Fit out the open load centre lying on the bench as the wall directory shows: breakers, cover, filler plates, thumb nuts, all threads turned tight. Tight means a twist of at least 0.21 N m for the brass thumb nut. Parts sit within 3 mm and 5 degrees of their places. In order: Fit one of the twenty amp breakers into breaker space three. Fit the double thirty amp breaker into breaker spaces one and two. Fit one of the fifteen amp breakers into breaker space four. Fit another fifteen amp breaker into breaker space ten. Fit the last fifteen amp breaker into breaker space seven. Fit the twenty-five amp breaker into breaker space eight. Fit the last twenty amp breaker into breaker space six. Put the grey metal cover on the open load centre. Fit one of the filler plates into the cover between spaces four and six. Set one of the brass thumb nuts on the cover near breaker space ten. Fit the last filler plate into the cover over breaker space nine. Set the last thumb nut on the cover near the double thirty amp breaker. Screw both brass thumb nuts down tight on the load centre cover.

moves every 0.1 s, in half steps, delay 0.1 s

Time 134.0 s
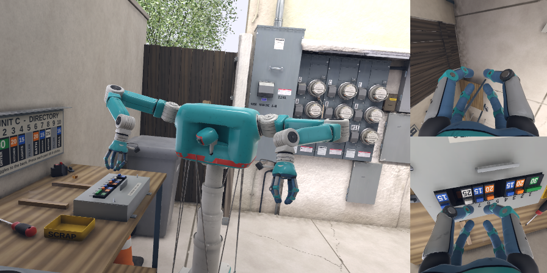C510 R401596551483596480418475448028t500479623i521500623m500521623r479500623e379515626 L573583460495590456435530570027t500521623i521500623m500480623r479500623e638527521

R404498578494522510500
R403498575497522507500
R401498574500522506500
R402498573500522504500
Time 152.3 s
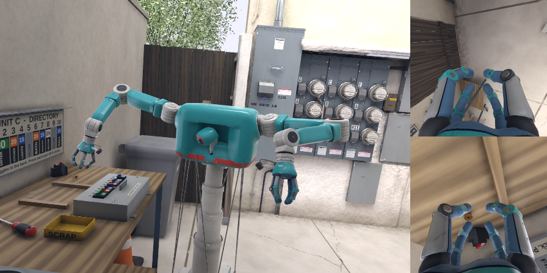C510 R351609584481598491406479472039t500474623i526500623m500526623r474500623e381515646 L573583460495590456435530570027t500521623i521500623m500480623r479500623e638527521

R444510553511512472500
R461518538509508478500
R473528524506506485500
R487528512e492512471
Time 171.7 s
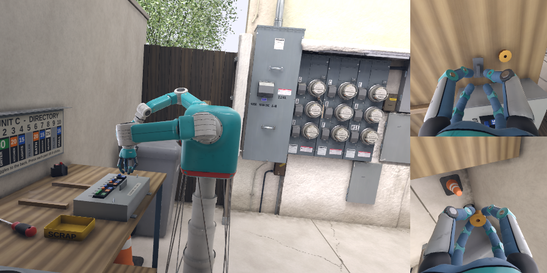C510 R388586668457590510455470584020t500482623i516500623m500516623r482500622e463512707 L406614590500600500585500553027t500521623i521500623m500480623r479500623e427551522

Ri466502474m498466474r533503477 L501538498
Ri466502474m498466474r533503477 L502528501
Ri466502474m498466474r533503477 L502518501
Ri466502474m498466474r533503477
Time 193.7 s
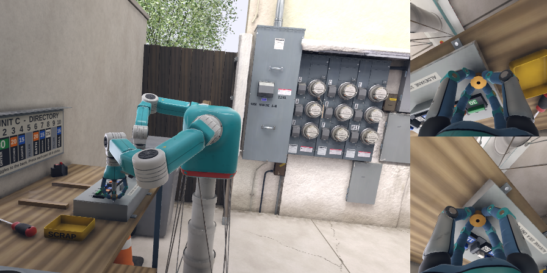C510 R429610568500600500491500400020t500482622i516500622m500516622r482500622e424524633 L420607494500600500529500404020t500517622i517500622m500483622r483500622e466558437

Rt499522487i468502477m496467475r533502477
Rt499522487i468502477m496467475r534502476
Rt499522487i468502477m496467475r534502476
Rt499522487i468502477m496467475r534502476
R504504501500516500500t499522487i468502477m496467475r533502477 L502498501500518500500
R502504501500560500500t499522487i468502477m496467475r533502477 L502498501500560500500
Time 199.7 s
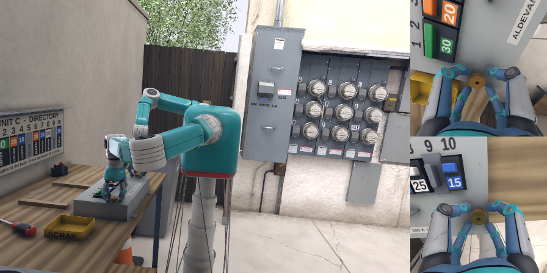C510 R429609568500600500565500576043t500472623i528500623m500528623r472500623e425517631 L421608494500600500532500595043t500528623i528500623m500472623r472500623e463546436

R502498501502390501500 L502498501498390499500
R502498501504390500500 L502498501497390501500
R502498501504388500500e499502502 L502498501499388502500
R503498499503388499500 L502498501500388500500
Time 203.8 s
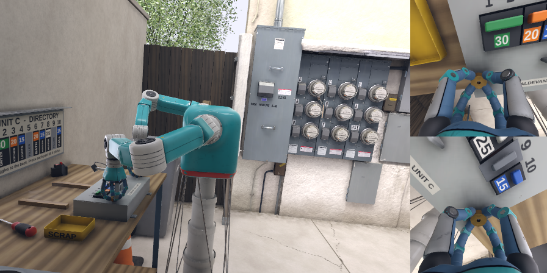C510 R429610568500600500504500600021t500483622i517500622m500517622r482500622e425519631 L420608494500600500466500594021t500518621i517500620m500483620r483500621e463548436

R506494502497610501500 L506496502502610501500i473499482r528499481
R506494500497610501500 L506496502500610500500i473499481r528499481
R506494500497612501500 L506496502500612500500i473499481r528499481
R504494500497612501500e505482491 L506496500501612498500
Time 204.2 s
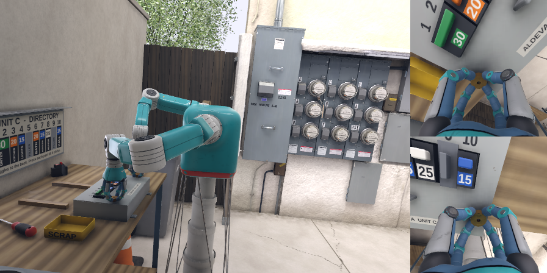C510 R429610568500600500576500565021t500483622i517500622m500517622r482500622e425517630 L420608494500600500546500589021t500517620i517500620m500483620r483500621e463546436

R504494500497610501500 L506496500501610498500
R504494500497610501500 L506496500502610501500
R505494498496610500500 L506496500502612501500
R505492498497612501500 L506496500500612500500
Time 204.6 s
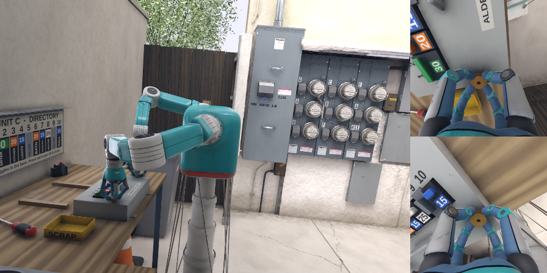C510 R429610568500600500599500488021t500483622i517500622m500517622r482500622e426514628 L420608494500600500597500526021t500517620i517500620m500483620r483500621e463545436

R505492498497612501500 L504496500500612500500e495488502
R503492497497610501500 L504496500500610500500
R503492497496610500500e509476486 L504494500500610500500
R503492497497594501500 L504496500502594501500
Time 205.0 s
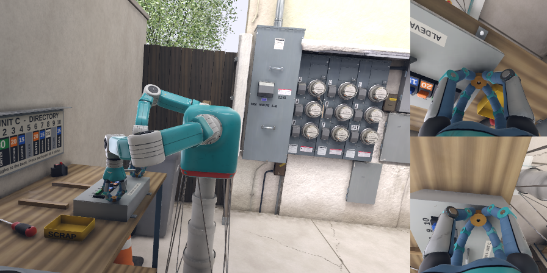C510 R429610568500600500566500425021t500483622i516500622m500517622r482500622e427512627 L420608494500600500590500456021t500517620i517500620m500483620r483500621e462543436

R503492497499552502500 L504496500502552501500i473499482r528499481
L504494500500516500500t500484490i475499483m500525483r527499482
Li475499483r527499482
Lt500483490i473499482m500527482r528499481
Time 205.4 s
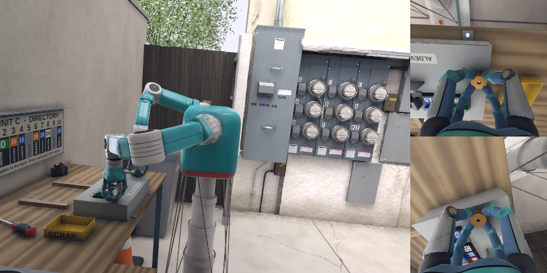C510 R429610568500600501538501407021t500483622i516500622m500517622r482500622e429509624 L420608494500600500570500428021t500517620i517500620m500483620r482500621e462542436

Rt500514493i480500489m500480489r520500489 Lt500489495i483499491m500517491r519499490
Rt500502499i496500499m500496499r504500499 Lt500498499i497500499m500503499r504500499
Rt500499500i501500500m500501500r499500500 Lt500501500i501500500m500499500r499500500
Rt500498500i502500500m500502500r498500500 Lt500502500i502500500m500498500r498500500
Rt500498499i503500499m500503499r497500499 Lt500503500i503500500m500497500r498500500
Rt500495500i507500500m500506500r494500500 Lt500503500i503500500r498500500
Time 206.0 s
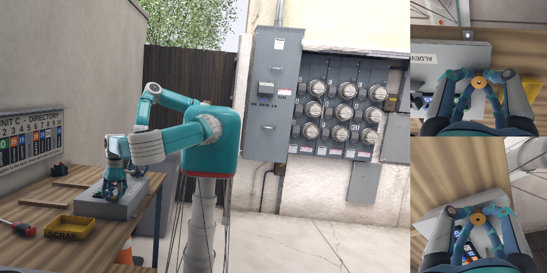C510 R429609568500600500538500407026t500479623i519500623m500519622r480500623e429509624 L420608494500600500570500428026t500520621i519500621m500480621r479500622e462542436

Rt500492500i508500500m500508501r493500500 Lr498500499
hold
Rt500497500 Lt500502501i503500501m500497501r497500501
Rm500502500 Lt500504501i505500501m500495501r496500501
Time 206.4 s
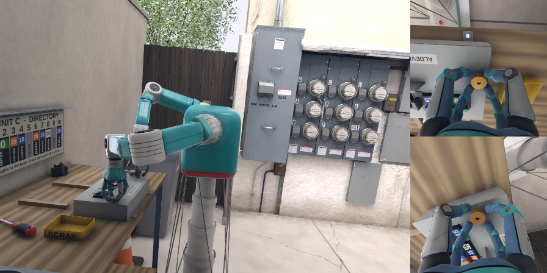C510 R429609568500600500538500407041t500472623i526500623m500526623r473500623e429509624 L420608494500600500570500429030t500522621i521500621m500478621r477500621e462542436

R502498501500484500500 L502498501500482500500t500504501i505500501m500495501r496500501
R502498501501440498500m500501500 L502498501500440500500t500504501i504500501m500496501r496500501
R501498503503404499500i501500500 L500498500498406499500i503500501
R501498503504392501500 L500498500498392499500m500498501
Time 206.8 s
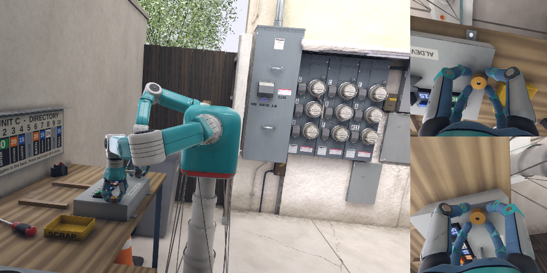C510 R429609568500600500563500423042t500472623i527500623m500528623r472500623e428511626 L421608494500600500588500452040t500527622i526500622m500473623r473500623e462543436

R502498501502390501500 L502498501500388500500
R502498501503388499500 L502496501500388500500
R502498501504388500500 L502496501498390499500
R501498503504390501500 L502498501498390499500
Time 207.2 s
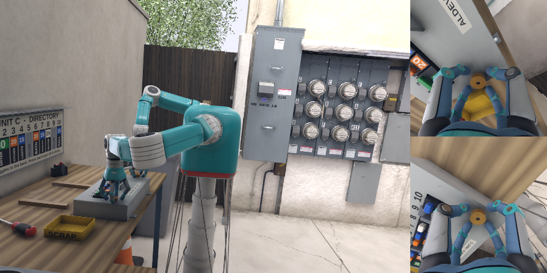C510 R429609568500600500600500494042t500472623i528500623m500528623r472500623e426515629 L420608494500600500595500532042t500528623i528500623m500472623r472500623e463545436

R502498501502390501500 L502498501500388500500e499500502
R502498501503388499500 L502498501500388500500
R500498500503388499500 L500496500498390499500
R500498500503390499500 L500498500498390499500
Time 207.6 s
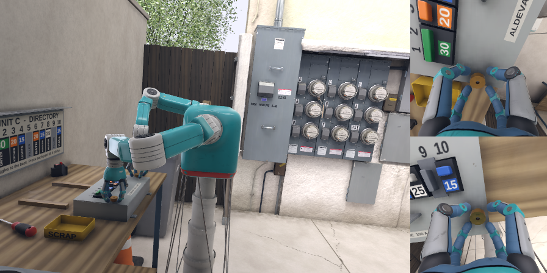C510 R429609569500600500571500570042t500472623i528500623m500528623r472500623e425518631 L420608494500600500540500592042t500528623i528500623m500472623r472500623e463546436

R502498501502390501500 L500498500498388499500
R502496501502388501500 L502496501497388501500
R502498501503388499500 L502496501497388501500
R500498500503390499500e499504502 L502498501500390500500
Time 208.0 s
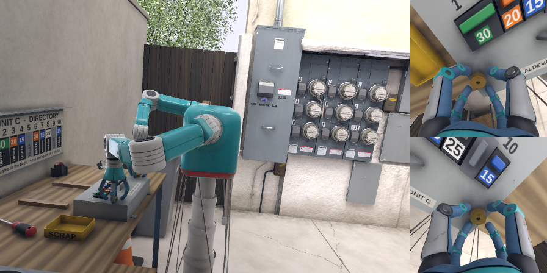C510 R429609568500600500496500600042t500472623i528500623m500528623r472500623e425520632 L420608494500600500459500591042t500528623i528500623m500472623r472500623e463548436

R500498500502390501500 L501498498500390500500
R502496501504388501500 L501496498500388500500
R502498501504388500500 L502498501498388499500
R501498498503388499500 L502498501498390499500
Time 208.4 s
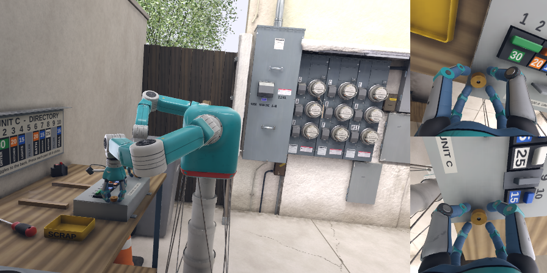C510 R429609569500600500431500572042t500472623i528500623m500528623r472500623e425521633 L420608494500600500409500541042t500528623i528500623m500472623r472500623e464550436

R501498498503388499500 L500498500498390499500
R502498501502390501500 L502498501498388499500
R502498501503390499500 L503496499498388499500
R502496501503388499500 L503496499499390502500
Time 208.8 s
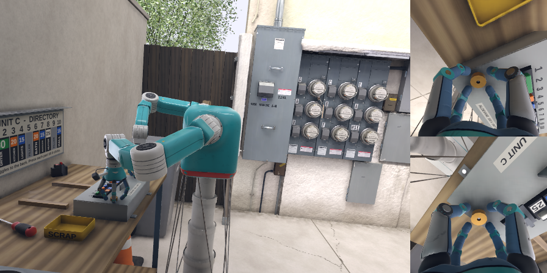C510 R429609568500600500400500497042t500472623i528500623m500528623r472500623e424523633 L420608494501600500408501460042t500528623i528500623m500472623r472500623e464553436

R503496499503388499500t500501500i499500500m500498500r501500500e500500500 L502498501499390502500i499500500m500503499r502500500
R503498499502390501500t500509497i488500496m500487496r512500496 L502498501498388499500t500492498i488500496m500514496r513500496
R503498499502390501500t500504500i496500500m500496500r504500500 L502498501498388499500t500496500i496500500m500504500r504500500
R502498501503388499500t500500501i500500501m500501501r500500501 L500498500500390500500t500500501i500500501e501508503
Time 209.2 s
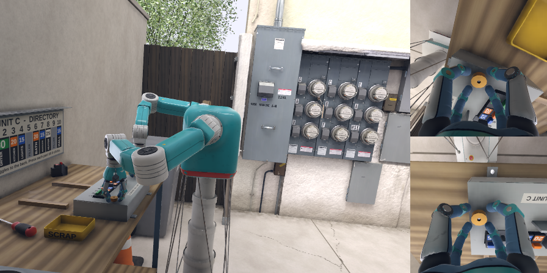C510 R429609568500600500443500418031t500477622i523500621m500522622r478500621e424524634 L420608494500600500478500402032t500524622i522500621m500479622r478500621e465557437

R502498501504406500500t500503499i496500499m500495498r505500499 L501496498500406500500t500495498i492500497m500508497r508500497
R500498500502448501500t500514494i481500491m500480490r519500491 L503496499500448500500t500497501i497500501m500503501r503500501
Rt500500501i501500501m500500501r499500501 L502498501500484500500t500497501m500503501
Ri505500503m500503502r497500502 Lt500498502i505500502m500496502r496500502
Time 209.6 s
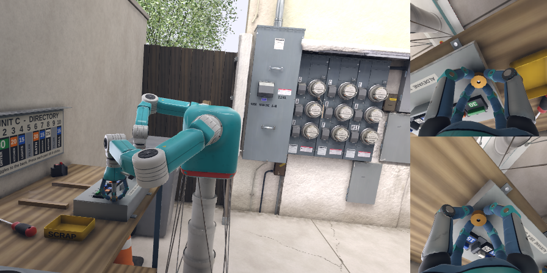C510 R429609568500600500493500400024t500481621i518500620m500519621r481500621e424524634 L420608494500600500530500405026t500521622i519500621m500481622r481500622e466557437

Rt500505498i491500497m500489496r511500496 Lt500497500i500500501m500501500r501500500
Rt500518491i474500486m500474485r526500485 Lt500491496i486500494m500514494r514500494
Rt500523486i468500479m500468478r532500478 Lt500485491i476500487m500524487r524500487
R504496501t500516491i476500485m500475484r525500484 Lt500481488i472500482m500529481r528500482
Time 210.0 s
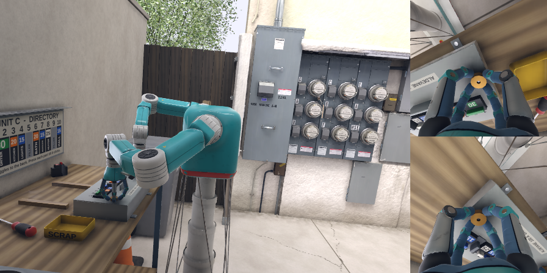C510 R429609568500600500493500400022t500482621i518500621m500518621r482500621e424524634 L420608494500600500531500405024t500518623i519500623m500481623r481500623e465558437

R504496501500518500500t500513493i480500488m500478487r522500487 L502496501500518500500t500481489m500529481r528500482
R502496501500560500500t500514493i478500487m500476486r524500486 L502496501500560500500t500481489i473500483
R502496501497594501500t500516491i475500484m500473483r527500483 L502494501500596500500m500529481r528500482
R502496501497608501500t500519489i472500481m500471480r530500480e501490496 L502494501502608501500t500480488i472500482m500530480r529500481
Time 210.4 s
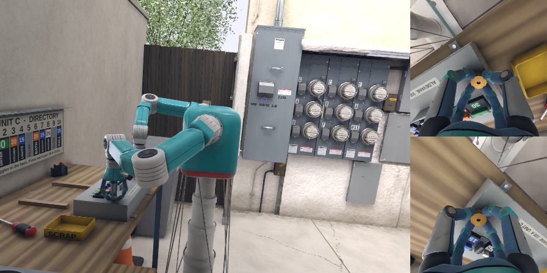C510 R429609568500600500465501406021t500483621i517500621m500517621r483500621e424524634 L420608494500600500502500400021t500517622i517500622m500483622r483500622e465556437

R502496501497612501500m500470479r530500479 L502496501502610501500
R502496501497612501500 L502496501502612501500i471500481m500530479
R501496503496610500500 L502494501500612500500m500531479r530500480
R501496503497612501500 L502494501501612503500
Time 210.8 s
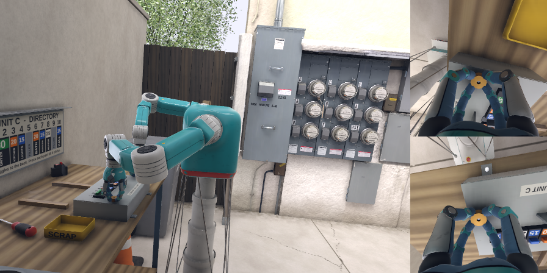C510 R429610568500600500412500453021t500483621i517500621m500517621r483500621e424523633 L420608494500600500435500424021t500517622i517500622m500483622r483500622e465554436

R501496503497612501500e501492496 L502496501501612503500t500479487i470500480m500532478r531500479
R501496503497612501500 L502496501500612500500
R503494503497612501500 L502494501500612500500i470500479m500532477r531500478
R503494503497610501500 L502494501502610501500
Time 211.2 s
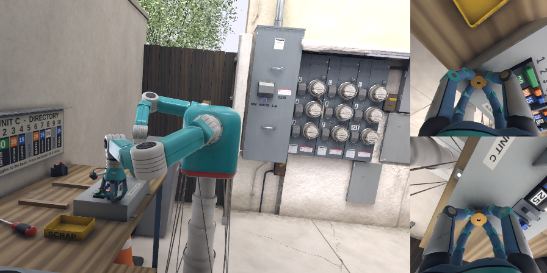C510 R429610568501600500410501544021t500483621i517500621m500517621r483500621e424522633 L420608494500600500400500507021t500517622i517500622m500483622r483500622e464551436

R503496503497610501500i471500480e502490494 L504494501502610501500
R503494503497612501500 L503494503500612500500
R503494503497612501500 L503494503500612500500
R503494503497612501500 L504494501502612501500
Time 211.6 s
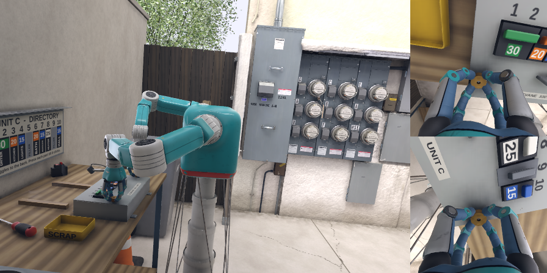C510 R429610568500600500472500596021t500483621i517500621m500517621r483500621e425520632 L420608494500600499438501579021t500517622i517500622m500483622r483500622e463549436

R504494501497612501500e504486491 L504494501502612501500
R504494501497610501500 L504494501502612501500
R504494501497610501500 L504494501502612501500
R504494501497612501500 L504494501500610500500
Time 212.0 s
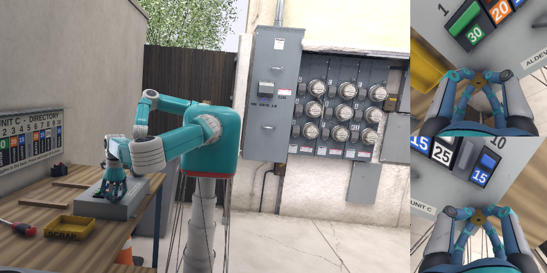C510 R429610568500600500551500586021t500483621i517500621m500517621r483500621e425518631 L420608494500600500517500599021t500517622i517500622m500483622r483500622e463547436

R504494501497612501500e504486489 L504494501500610500500
R504494501497612501500 L504494501502612501500
R504494501497612501500 L504494501502612501500
R504494501497610501500e506482489 L504494501500612500500
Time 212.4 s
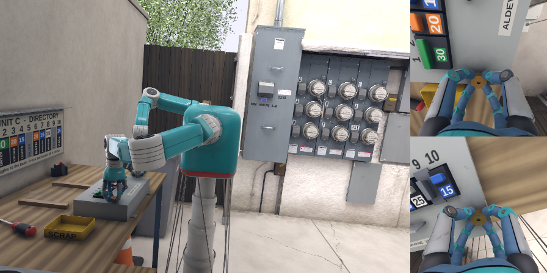C510 R429610568500600500596500529021t500483621i517500621m500517621r483500621e426516630 L420608494500600500578500563021t500517622i517500622m500483622r483500622e463545436

R504494500498610499500 L504494501500612500500
R504492500498612499500 L504494501502612501500
R503492499497612501500 L504494501500612500500
R503492499497610501500 L504494501500612500500e496484500
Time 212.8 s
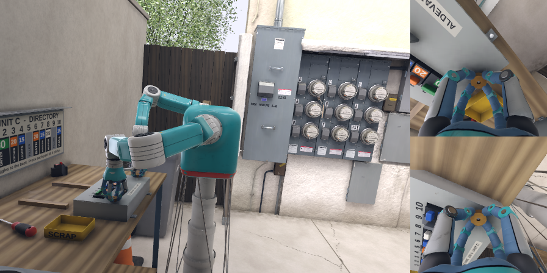C510 R429610568500600500586500449021t500483621i517500621m500517621r483500621e427513628 L420608494500600500599500484021t500517622i517500622m500483622r483500622e463544436

R503492499497594501500 L504494500500594500500
R503492499497552501500 L504494500500550500500
L504494500500516500500
R503492499500502500500
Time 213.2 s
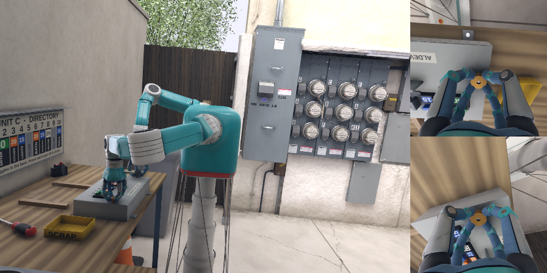C510 R429610568500600500538500408021t500483621i517500621m500517621r483500621e428510626 L420608494500600500570500428021t500517622i517500622m500483622r483500622e462542436

hold
hold
Rt500512494i481500490m500481490r519500490 Lt500487493i480501489m500522488r521501489
Rt500502499i496500499m500496499r504500499 Lt500498499i496500499m500504499r504500499
Rt500499500i501500500m500501500r499500500 Lt500501500i501500500m500499500r499500500
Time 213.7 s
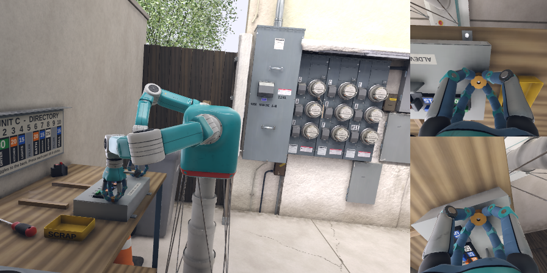C510 R429610568500600500538500408022t500482622i518500622m500518622r482500622e428510625 L420608494500600500569500428022t500518622i517500622m500482623r482500623e462542436

Rt500498500i502500500m500502500r498500500 Lt500502500i502500500m500498500r498500500
Rt500497499i503500499m500503499r497500499 Lt500503499i503500499m500497499r498500499
Rt500495500i505500500m500506500r494500500 Lt500506500i506500500m500493499r494500499
Rt500493501i506500501m500507501r493500501 Lt500507501i507500501m500492500r492500500
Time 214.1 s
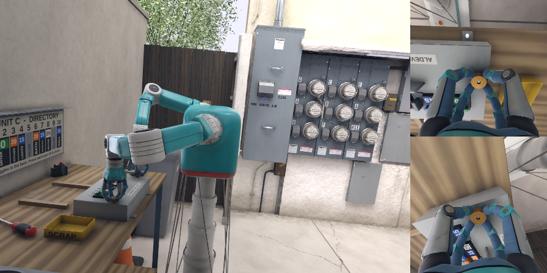C510 R429609568500600500538500408030t500478621i521500622m500521621r479500622e428510626 L420608494500600500569500428030t500522622i521500622m500478622r478500622e462542436

Rt500495501i506500501m500506501r494500501 Li507500501
Rt500497501m500504501r496500501 Lt500503501r496500501
Ri503500501m500503501 Lt500502500
R502498501500482500500 L502498501500482500500
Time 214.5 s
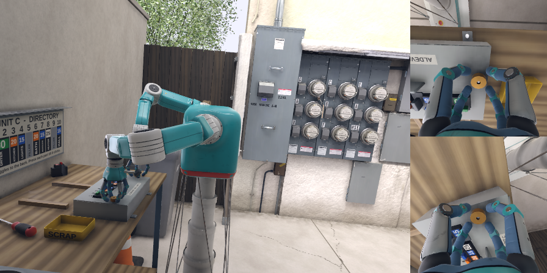C510 R429609568500600500538500408041t500472623i527500623m500527623r473500623e428510626 L420608494500600500569500428042t500527623i527500623m500472623r472500623e462542436

R502498501502440501500 L502498501500440500500t500501500
R501498503502406501500r499500500 L500498500500404500500
R503498503503392499500 L500496500498392499500
R502498501503388499500 L499496502498390499500
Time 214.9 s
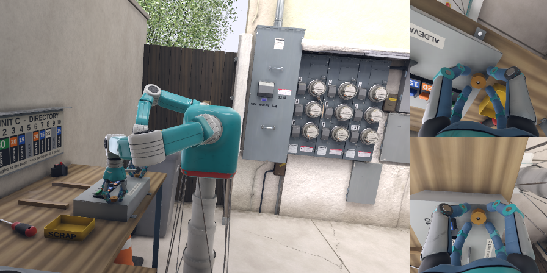C510 R429609568500600500584500446042t500472623i528500623m500528623r472500623e427513628 L420608494500600500598500480043t500528623i528500623m500472623r472500623e462543436

R502498501502388501500 L501498503500388500500
R502498501504390501500 L502498501500388500500
R502498501504390501500 L503498499498388499500
R500498500503388499500 L500498500498388499500
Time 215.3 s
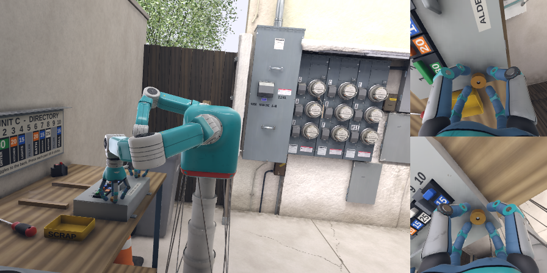C510 R429609568500600500597500525042t500472623i528500623m500528623r472500623e426516630 L420608494500600500580500559043t500528623i528500623m500472623r472500623e463545436

R499498502503388499500e498506506 L500496500499390502500
R502498501503390499500 L502496501499390502500
R504498500502390501500 L503498499498388499500
R502498501502388501500 L502498501498388499500
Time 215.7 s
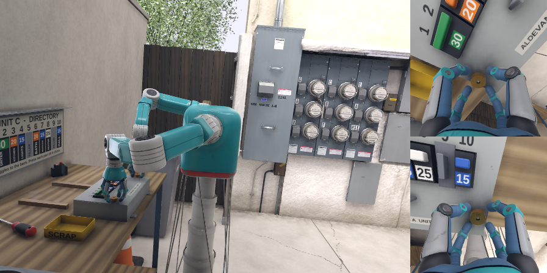C510 R429609568500600500555500583042t500472623i528500623m500528623r472500623e425517631 L420608494500600500521500598043t500528623i528500623m500472623r472500623e463547436

R499498502504388501500 L500496500500388500500e503504499
R500496500504388500500 L500498500500390500500
R503496499503388499500 L503498499498390499500
R502498501503390499500 L502498501498388499500
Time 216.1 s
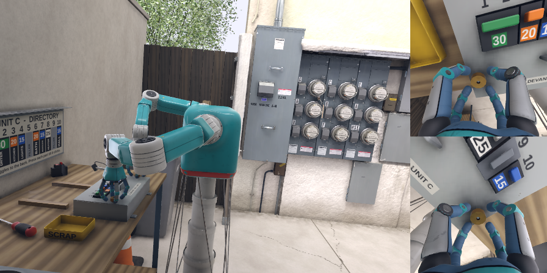C510 R429609568500600500465500594042t500472623i528500623m500528623r472500623e425520632 L420608494500600500434500575043t500528623i528500623m500472623r472500623e463549436

R502498501503390499500 L500496500499388502500
R501498498503388499500 L503498499500388500500
R501498498502388501500 L503496499498390499500
R502498501502390501500 L502496501498390499500
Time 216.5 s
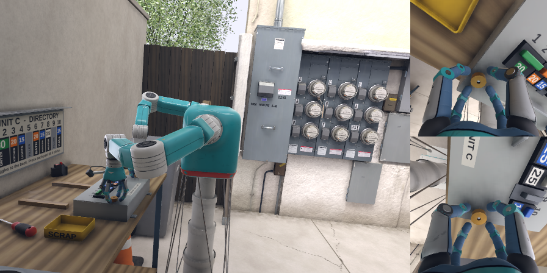C510 R429609568500600500407500537042t500472623i528500623m500528623r472500623e424522633 L420608494500600500400500501043t500528623i528500623m500472623r472500623e464551436

R502498501503390499500e500500500 L502498501500388500500
R502496501503388499500 L502498501500388500500
R503496499502388501500 L502498501498388499500e499506502
R502498501502390501500t500501499i497500499m500497499r502500499 L502498501498390499500t500499500i498500500m500502500r502500500
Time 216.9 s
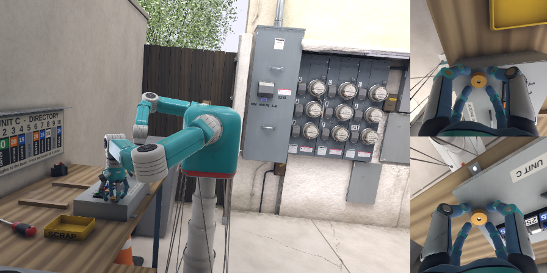C510 R429609568500600500410500457042t500472623i528500623m500528623r472500623e424523634 L420608494500600500432500426043t500528623i528500623m500472623r472500623e465554436

R500498500504390500500t500509497i486500495m500486495r513500495 L500496500498390499500t500491497i487500496m500513496r513500495
R501498498504388500500t500504500i496500500m500496500r504500500 L501498498500388500500t500496500i496500500m500504500r505500500
R503498499503388499500t500500501i501500501m500502501r499500501 L503498499500388500500t500495499i492500498m500508498r508500498
R504498501503406499500t500502500i496500499m500496499r504500500 L504498501500406500500t500502502i502500502m500497502r497500502
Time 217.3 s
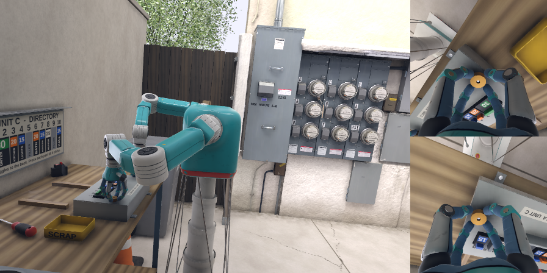C510 R429609568500600500471500404032t500477622i522500622m500522622r477500622e424524634 L420608493500600500509500400030t500523622i521500622m500479622r479500622e466556437

R502496501502448501500t500513495i480500491m500480491r519500492 L501496503498448499500t500498501i498500501m500502501r502500501
Rt500500501i500500501m500501501r499500501 Lt500497501i498500502
R502498501t500498502i505500502m500505502 Lt500495500i496500501m500504501r503500501
Rt500504498i490500496m500490496r510500496 Lt500498499i498500499m500502499r502500499
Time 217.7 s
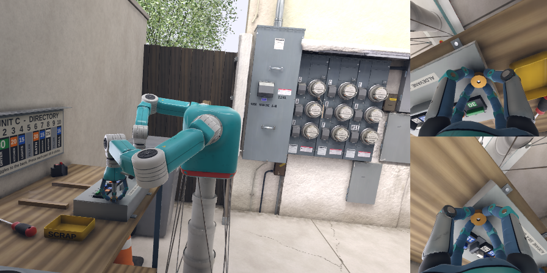C510 R429609568500600500494500400026t500480622i519500622m500520622r480500622e424525634 L420608494500600500531500405027t500520623i520500623m500480623r480500623e465557437

Rt500517491i475500486m500475486r526500486 Lt500490495i485500492m500514493r515500493
Rt500522487i468500479m500467478r533500479 Lt500482489i473500482m500526483r527500483
Lt500477486i468500477m500531478r532500477
R502496501498518499500m500470480r530500480 L502496501502518501500t500479487m500530479r531500478
